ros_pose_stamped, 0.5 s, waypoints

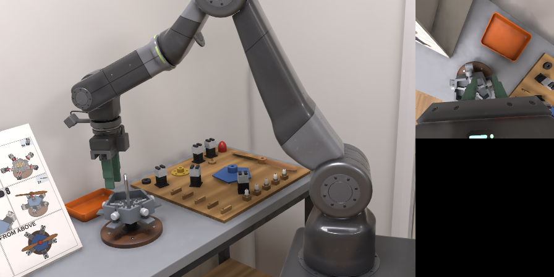R 580 -11 933, 0 1 -100, 16 -99 -1, 34. Base. Camera -27 988 1424, 32 -89 -33, -94 -32 -6
pose: {position: {x: 0.5802, y: -0.0114, z: 0.9329}, orientation: {x: -0.997, y: -0.081, z: -0.001, w: 0.005}}
gripper: {position: 0.0337}
base: {forward: 0.0000, left: 0.0000, turn_left: 0.000}

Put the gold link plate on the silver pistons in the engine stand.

pose: {position: {x: 0.5534, y: -0.1984, z: 0.9222}, orientation: {x: -1.000, y: 0.009, z: 0.000, w: 0.002}}
gripper: {position: 0.0336}
base: {forward: 0.0000, left: -0.0001, turn_left: 0.001}
